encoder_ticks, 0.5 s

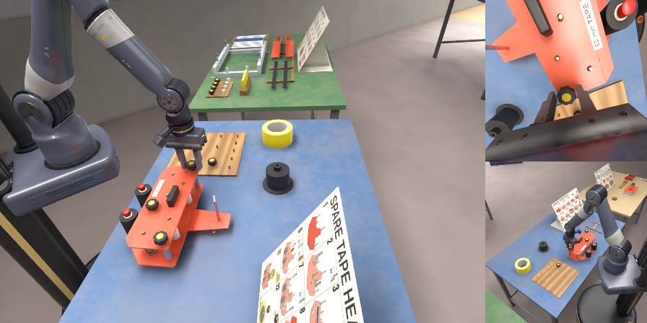R joints 39 39 106 0 35 98, 349 -239 110, 0 0 -100, -67 74 0, 39. Torso joints 576. Base. Camera 159 -918 625, 38 70 -61, 84 -53 -9
2497,2491,3253,2045,2448,3167,39,576,0,0,2048

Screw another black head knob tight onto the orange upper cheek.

2497,2490,3256,2046,2444,2444,39,576,0,0,2048
